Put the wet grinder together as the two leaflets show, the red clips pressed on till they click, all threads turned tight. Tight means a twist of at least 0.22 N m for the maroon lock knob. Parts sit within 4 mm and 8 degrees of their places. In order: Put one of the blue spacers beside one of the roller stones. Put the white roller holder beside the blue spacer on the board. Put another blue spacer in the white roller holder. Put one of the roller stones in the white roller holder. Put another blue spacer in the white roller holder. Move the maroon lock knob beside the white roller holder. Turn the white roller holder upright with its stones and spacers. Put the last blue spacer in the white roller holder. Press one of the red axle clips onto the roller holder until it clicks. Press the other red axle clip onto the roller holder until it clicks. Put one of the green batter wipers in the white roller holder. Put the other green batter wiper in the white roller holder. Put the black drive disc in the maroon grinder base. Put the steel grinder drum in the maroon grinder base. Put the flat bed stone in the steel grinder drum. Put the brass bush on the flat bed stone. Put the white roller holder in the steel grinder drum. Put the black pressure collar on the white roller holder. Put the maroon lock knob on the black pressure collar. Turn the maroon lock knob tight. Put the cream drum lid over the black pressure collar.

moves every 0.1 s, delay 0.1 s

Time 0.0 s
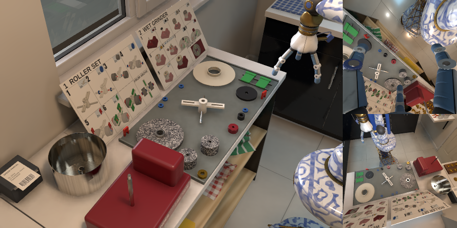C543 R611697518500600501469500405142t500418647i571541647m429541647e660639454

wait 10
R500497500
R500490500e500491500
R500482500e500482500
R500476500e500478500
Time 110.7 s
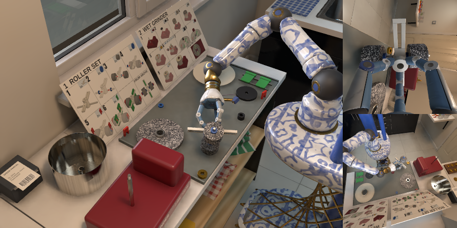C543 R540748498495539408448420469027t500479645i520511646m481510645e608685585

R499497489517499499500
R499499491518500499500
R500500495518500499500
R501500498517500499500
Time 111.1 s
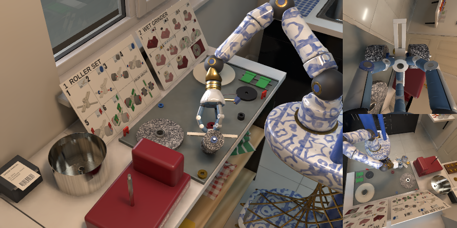C543 R539748494496564423448433447027t500479645i520511646m481511645e603663571

R501500500517500499500t500523487i468481476
R500500500518500499500
R500500500518500499500
R500500499517500499500
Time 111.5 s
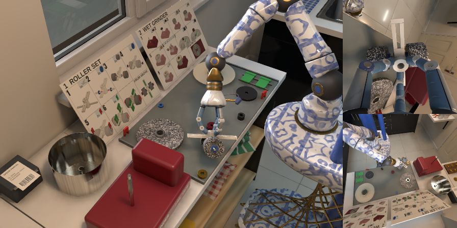C543 R539749494497580440447448433027t500480644i521511646m482512645e601652560

R500500498517500499500
R501501497518500499500
R501499495518500499500t500522488i466482475
R500494494519500499500
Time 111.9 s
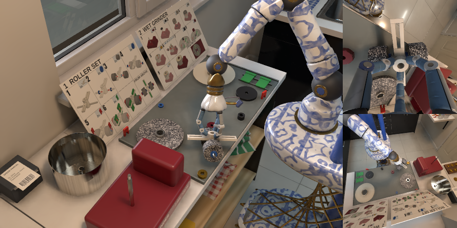C543 R539751494498593463446468422027t500480644i521511646m482512645e598641543

R500488494520500499500
R500484494521500499500
R499482506518503499500
R498481527512507499500
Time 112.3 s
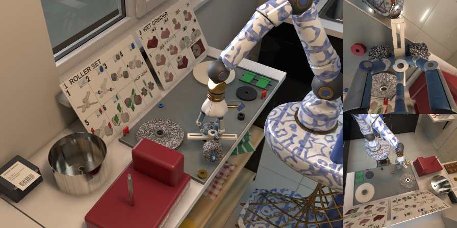C543 R539747492499600492445493417027t500480644i521511646m482512645e598635524

R497482545506511499500
R497484553503512500500
R497487550501512500500
R497489543500510500500
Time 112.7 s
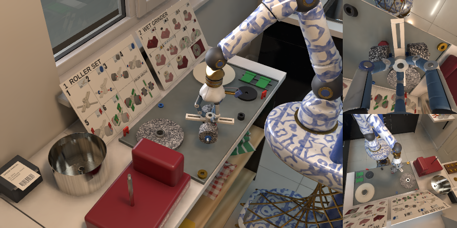C543 R538741511499600500433500426027t500480644i521511646m482512645e603632523

R498494532500508500500
R499501519
R500505508501502500500
R500504503
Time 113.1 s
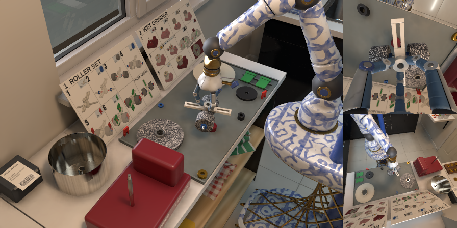C543 R537741523499600500426500433027t500480645i521511646m482511645e604632527

R500501500t500522488i465483474
hold
hold
hold
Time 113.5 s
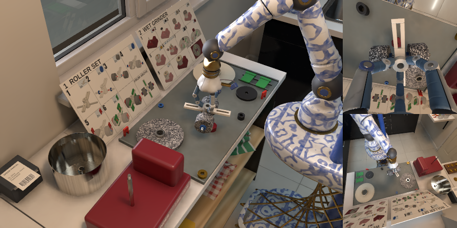C543 R537743523499600501425500433027t500480645i520511646m482511645e603633528

hold
hold
hold
hold
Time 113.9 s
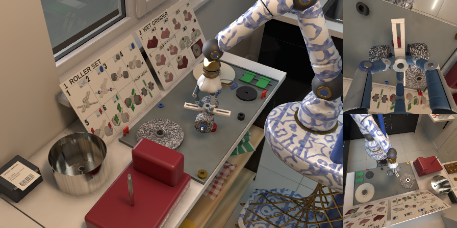C543 R537743523499600501426500433027t500480645i520511646m482511645e603633528

R501496500
hold
hold
hold
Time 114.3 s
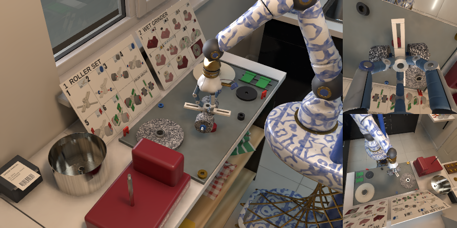C543 R537743523499600501426500433027t500480645i520511646m482511645e603633528

R505499500499501500500
R510503501498503500500t501522489
R514507503498504500500
R515510503498504499500
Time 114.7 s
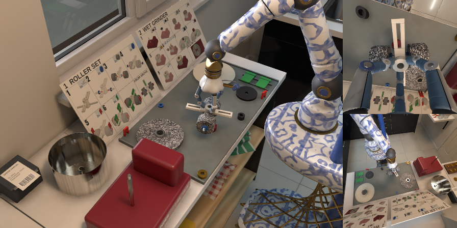C543 R539745524499600499424499435027t500479645i520511646m482511645e604633528

R511513501498502499500
R506514501499501500500
R502512501
R501508500
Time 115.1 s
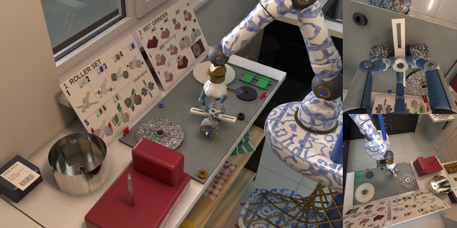C543 R543752524500600497422498438027t500479645i520511646m481511645e603634530

R501503499
hold
hold
hold
